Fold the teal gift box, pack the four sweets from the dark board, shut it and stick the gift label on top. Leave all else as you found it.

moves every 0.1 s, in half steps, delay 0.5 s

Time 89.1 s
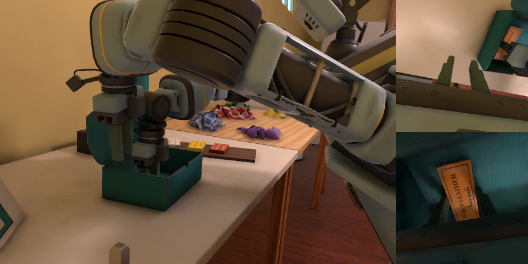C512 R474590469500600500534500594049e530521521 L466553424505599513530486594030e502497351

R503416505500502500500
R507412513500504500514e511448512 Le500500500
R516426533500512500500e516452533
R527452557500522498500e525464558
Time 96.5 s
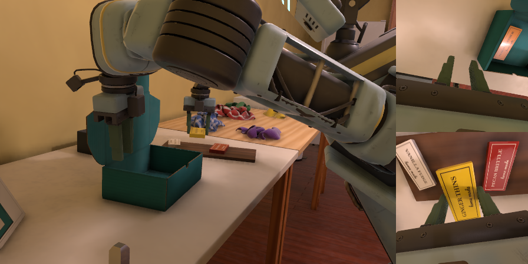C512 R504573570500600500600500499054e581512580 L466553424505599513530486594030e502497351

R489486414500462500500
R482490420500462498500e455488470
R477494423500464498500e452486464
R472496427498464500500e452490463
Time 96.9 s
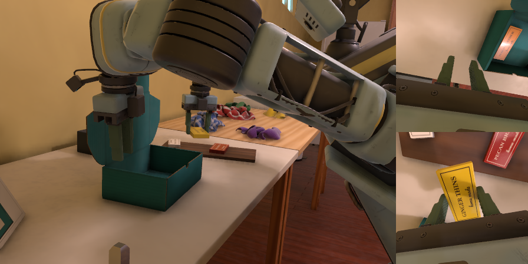C512 R504569551500600500596500527054e576509578 L466553424505599513530486594030e502497351

R468498428498462500500
R466500430500462500500
R468500430500464500500
R468500430500464500500
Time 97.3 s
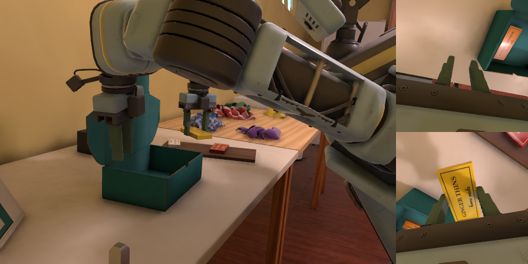C512 R502565532500600501585500553054e568506572 L466553424505599513530486594030e502497351

R466500430500464500500e454500447
R466506430498466500500e456500445
R467514432499468502500
R469536442500476502500
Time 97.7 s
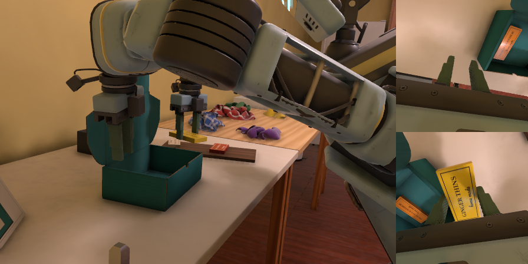C512 R495565516500600500567500574054e556505563 L466553424505599513530486594030e502497351

R473558451500486500500
R480574468
R487582482e483538482
R494576493
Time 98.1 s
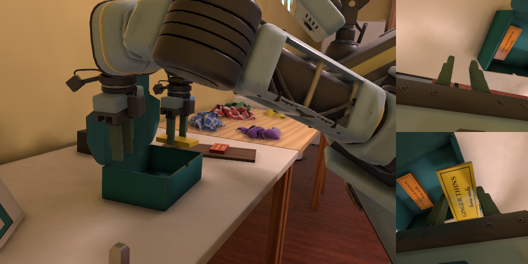C512 R488565501501600500545500589054e546506552 L466553424505599513530486594030e502497351

R498560499
R500534500
hold
hold
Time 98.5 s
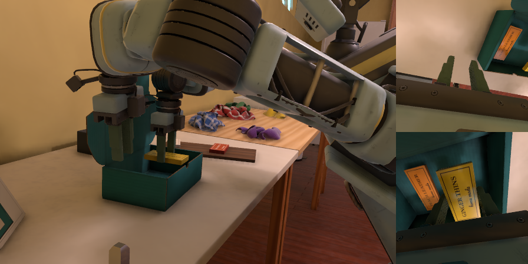C512 R483577490501600500534500594054e539513543 L466553424505599513530486594030e502497351

hold
hold
R500494500500500500516
R500486500
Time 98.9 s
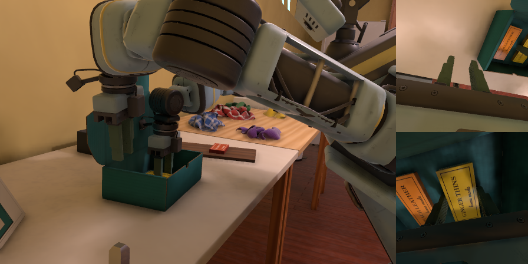C512 R482589490500600500534500594054e537519541 L466553424505599513530486594030e502497351

R500464500
R500442500
R500420502e507456502
R506412507500504500513e512452505
R512422522500510500500e519458518
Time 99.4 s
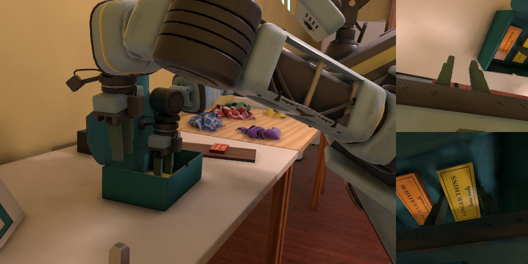C512 R482589489500600500534500594064e537519541 L466553424505599513530486594030e502497351

R520448538500518500500e527470533
R527470557500528500500e534480547
R536492569500534498500e538492554
R537498575500536500500e545492559
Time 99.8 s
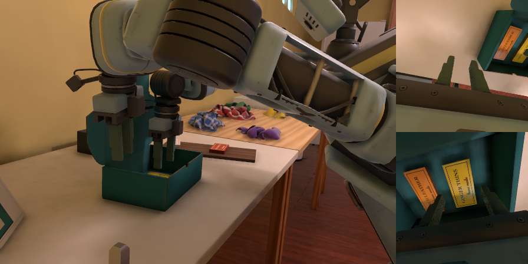C512 R482575490500600500534500594077e538513542 L466553424505599513530486594030e502497351

R535500576500536500500
R535500576500536500500
R537502575500538498500
R537500575500538498500
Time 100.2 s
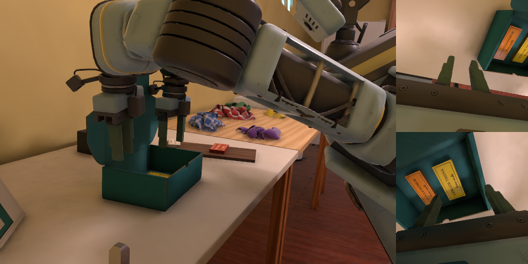C512 R487565499500600500549500587083e544506549 L466553424505599513530486594030e502497351

R537500575502536500500e556498544
R537502575502536500500e557496539
R537504575500536500500
R537508575500536500500
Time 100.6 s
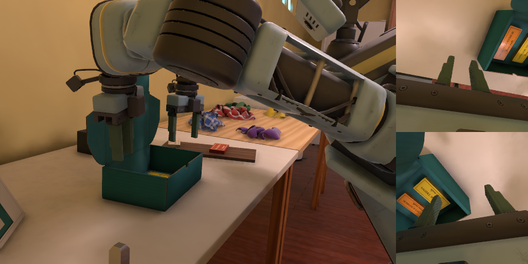C512 R495565516499600500571501571083e555505562 L466553424505599513530486594030e502497351

R537510575500538500500
R539514575500538498500
R539516575500536498500
R539516575500536500500e557510523
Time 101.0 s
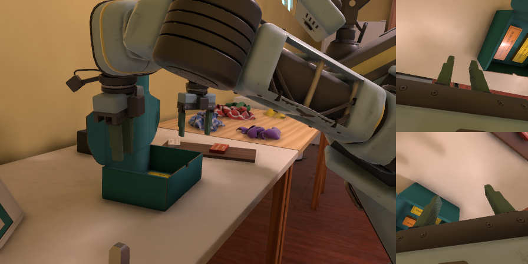C512 R503565532500600500588500548083e567505571 L466553424505599513530486594030e502497351

R539516575500536500500
R539514573500536500500
R539516575502538500500
R539516575502538500500
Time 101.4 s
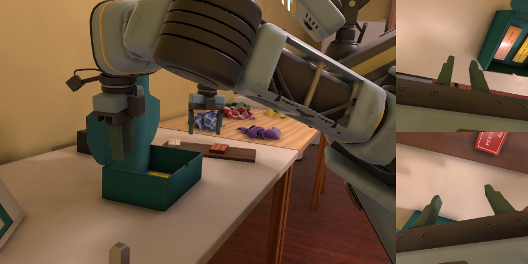C512 R511568548500600500598500522083e580509579 L466553424505599513530486594030e502497351

R538514569500534500500
R523508544500520500500
hold
hold
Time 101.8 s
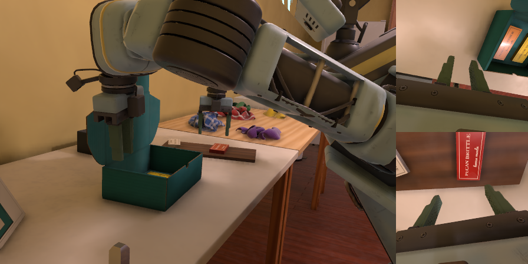C512 R518571562500600499600500498083e593512584 L466553424505599513530486594030e502497351

hold
R500536500500502500497e496500499
R500568500500502500496
R500570500500502500497
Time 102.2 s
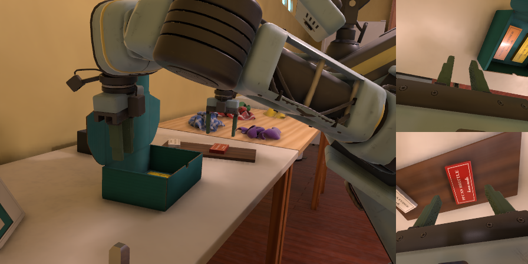C512 R525573576500600500597500475083e602516586 L466553424505599513530486594030e502497351

R500552500
R500528500500500500497
R500508500
R500500498500500500497
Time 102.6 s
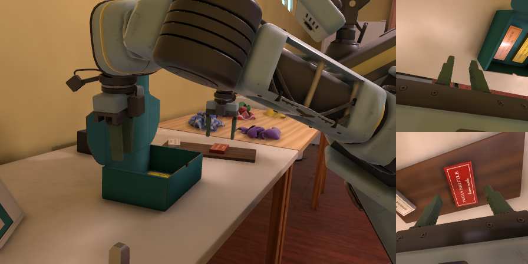C512 R525579576500600500597500474079e602516586 L466553424505599513530486594030e502497351

hold
R500500500500500500497
hold
R500500500500500500497
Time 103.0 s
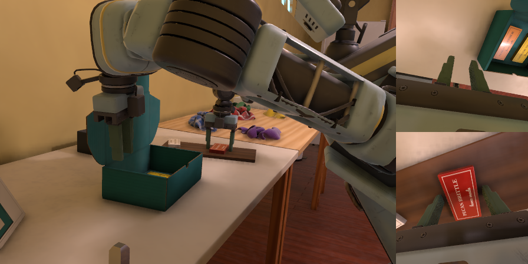C512 R525588576500600500597500474074e601519586 L466553424505599513530486594030e502497351

hold
R500500500500500500497
hold
R500500500500500500497
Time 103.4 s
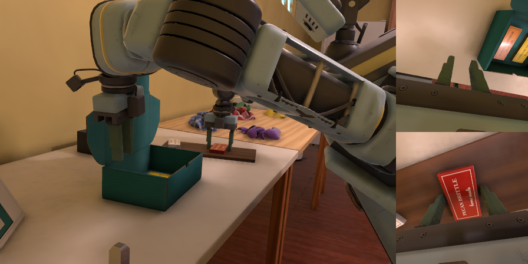C512 R525588576500600500597500474068e601519586 L466553424505599513530486594030e502497351

hold
R500500500500500500497
hold
R500500500500500500497
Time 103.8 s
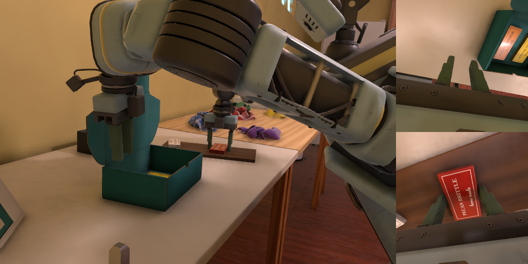C512 R525588576500600500597500474062e601519586 L466553424505599513530486594030e502497351

hold
hold
R500498500
R500486500
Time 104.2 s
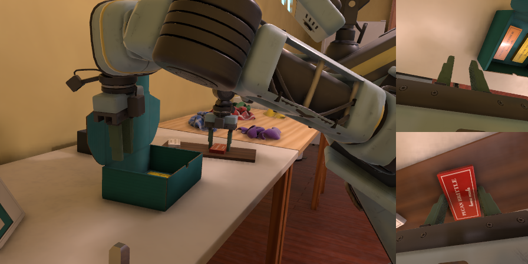C512 R525588576500600500597500474056e601519586 L466553424505599513530486594030e502497351

R500470500
R500456500
R500450500
R500466500
R502488500
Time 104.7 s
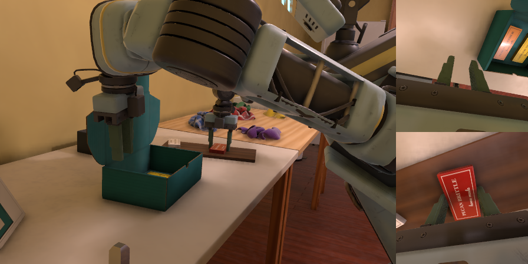C512 R525587576500600500597500474055e601519586 L466553424505599513530486594030e502497351

hold
hold
R485480471500488500500
R467462440500476500500e461476491
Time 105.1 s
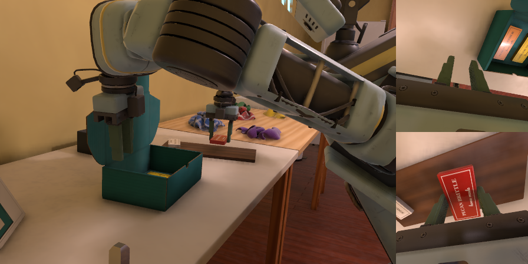C512 R525578576500600500597500474055e602517586 L466553424505599513530486594030e502497351

R455462418500466500500e443468485
R453472409500462500500e431472480
R450478405500462500500e428478477
R450478405500462500500e425478471
R450478405500462500500e423478465
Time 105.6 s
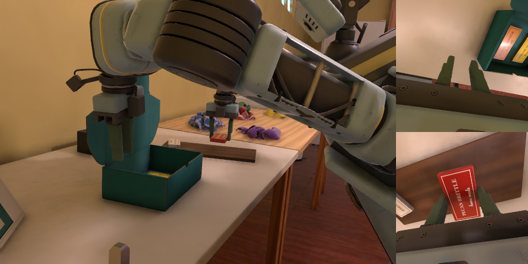C512 R525577574500600500597500477055e601516586 L466553424505599513530486594030e502497351

R452480405500462500500e427482462
R454486406498460500500e428486458
R455490408498460500500e429488454
R459494409500462500500e432490451
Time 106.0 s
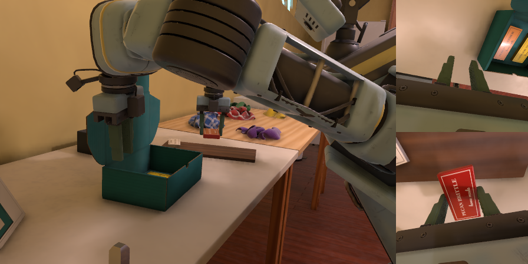C512 R514570555500600500600500503055e587510582 L466553424505599513530486594030e502497351

R461496409500462500500e433492446
R461498411500462500500e437494444
R461500411499462502500
R461500411499462502500
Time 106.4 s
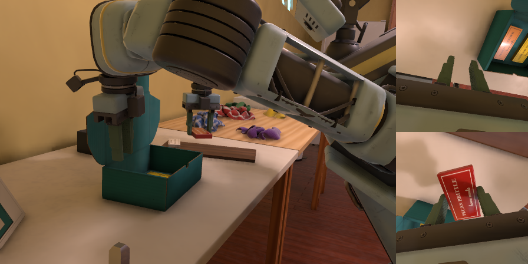C512 R504566534500600500595500532055e570506574 L466553424505599513530486594030e502497351

R461500411500462500500
R461498409500460500500e447504429
R461498411500462500500e453502425
R462500413500462502500e453504419
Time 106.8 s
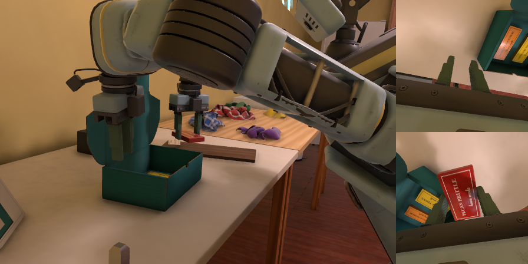C512 R495565515501600500582499558055e556504562 L466553424505599513530486594030e502497351

R462506413500464500500e461508419
R464522420498470500500
R466542430498478500500
R473562449500488502500
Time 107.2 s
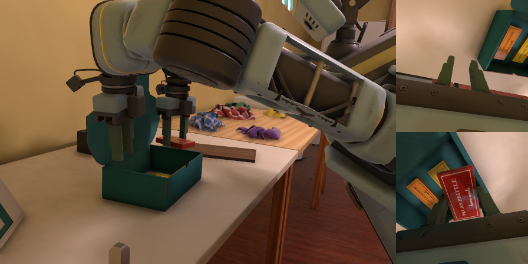C512 R487565495501600500561500579055e543505548 L466553424505599513530486594030e502497351

R480576470
R488576486
R497562495e497530495
R500536500e497512497
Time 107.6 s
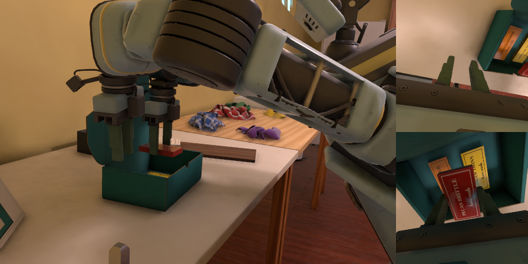C512 R479567477501600500539500592055e534508530 L466553424505599513530486594030e502497351

hold
hold
hold
hold
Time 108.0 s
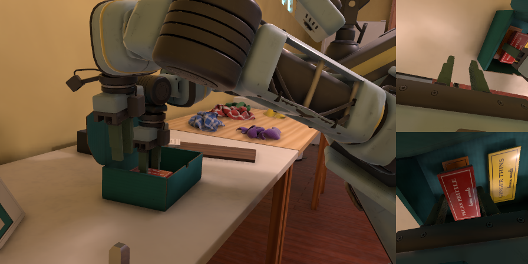C512 R474582469500600500533500594055e530517521 L466553424505599513530486594030e502497351

hold
hold
hold
hold
